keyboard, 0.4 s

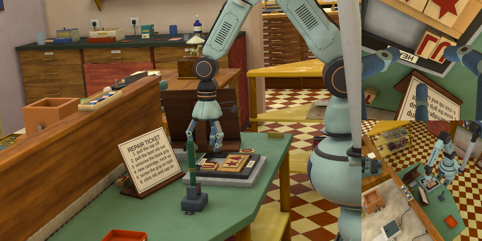R 46 550 1677, -5 100 -6, -40 -7 -92, 63, tips 0 -39 146, 35 20 147, -34 20 147. Base. Camera 650, -2 26 96, 100 8 0

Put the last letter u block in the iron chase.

> a25 r18 w41 i1 e26 j8 x1
